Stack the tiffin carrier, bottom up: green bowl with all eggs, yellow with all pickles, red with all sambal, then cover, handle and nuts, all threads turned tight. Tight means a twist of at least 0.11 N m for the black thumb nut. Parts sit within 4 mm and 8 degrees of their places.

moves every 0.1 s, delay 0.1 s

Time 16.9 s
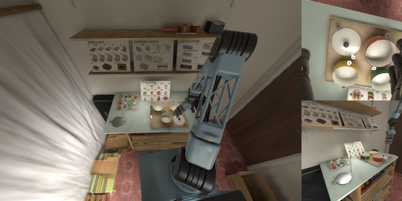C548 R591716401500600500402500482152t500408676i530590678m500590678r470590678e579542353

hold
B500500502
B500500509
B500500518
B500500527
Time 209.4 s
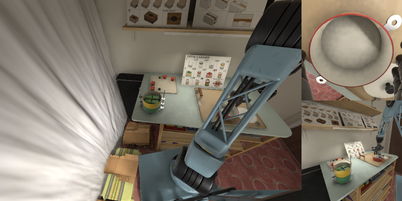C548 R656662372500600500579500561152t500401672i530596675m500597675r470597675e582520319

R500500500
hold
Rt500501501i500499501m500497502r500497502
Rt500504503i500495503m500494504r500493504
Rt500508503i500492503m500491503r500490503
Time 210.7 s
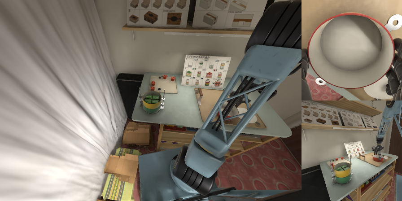C548 R656662372501600500579499561149t500412676i530580679m500584678r470579679e582520319

Rt500521505m500484504r500490502
R500499500i500491502m500483504
R498494500500499500500
R495487501500498500500
R485477503500495500500
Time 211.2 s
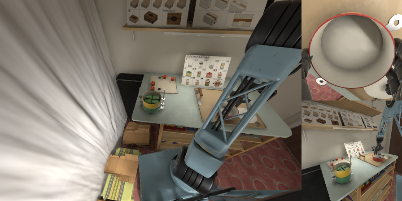C548 R655660372500600500578500562147t500414677i530579679m500584678r470579679e581520318

R475469504500492500500
R464466505500488500500
R457467506500485500500
R454469508500484500500
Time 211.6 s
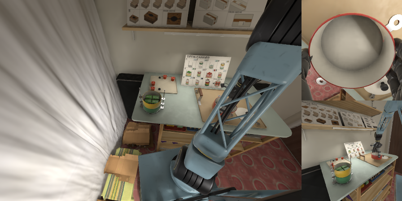C548 R641647374501600501567499574147t500414677i530579679m500584678r470579679e571513308

R452470508500484501500
R452471508500483501500
R451472507499483501500
R451473508499483500500
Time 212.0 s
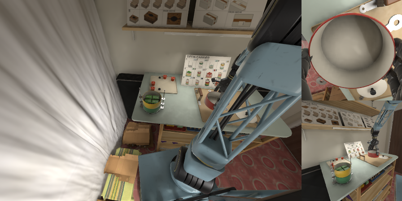C548 R622635377501600501547499588147t500414677i530579679m500584678r470579679e561509296

R450474508499484500500
R450474507500484501500
R450475507500484501500
R450475506500484501500
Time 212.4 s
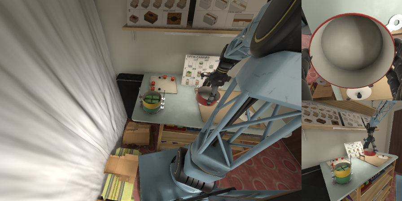C548 R601624380501600501526499597147t500414677i530579679m500584678r470579679e554506285

R449475506499484501500
R449475506499484501500t500519504m500482504r500490502
R449476506500485501500
R449478505500485501500
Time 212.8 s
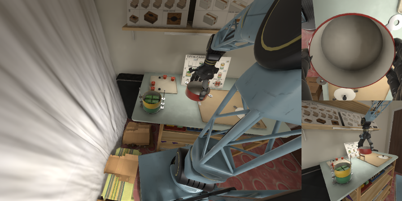C548 R582616382501600500505500600147t500414676i530579679m500584678r470579679e551506279

R448479504500485501500
R447481505499486501500
R446482504499486501500t500518505
R446483504500486501500
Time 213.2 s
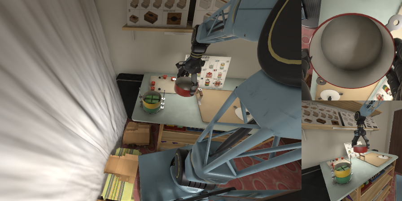C548 R561607384501600500485500599147t500414676i530579679m500584678r470578679e549505274

R446484504500485501500
R446486505500485501500t500517505i500492502m500483504r500491502
R445489505500485501500
R445492505500486501500
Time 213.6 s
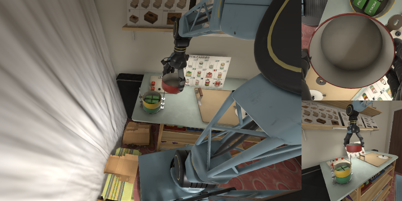C548 R538601385501600500464500593148t500413676i530579679m500584678r470578679e547505273

R445497504500486501500
R446506505500485501500
R449515505500486501500
R461526503500490501500
